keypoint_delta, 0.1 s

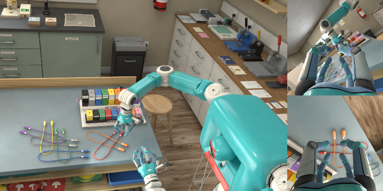R 23 1015 1137, 1 100 0, -95 1 -30, 38, tips 0 -26 123, 26 0 123, 0 26 123, -26 0 123. L 109 941 929, -31 -25 92, 95 0 32, 30, tips 0 22 123, 22 0 123, 0 -22 123, -22 0 123. Base. Camera 1123, 7 56 82, 99 -12 0

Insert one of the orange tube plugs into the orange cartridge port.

R493529506501501505495501495t500500500i500500500m500500500r500500500 L500500500504500501496500498t500500500i500500500m500500500r500500500 B500500500
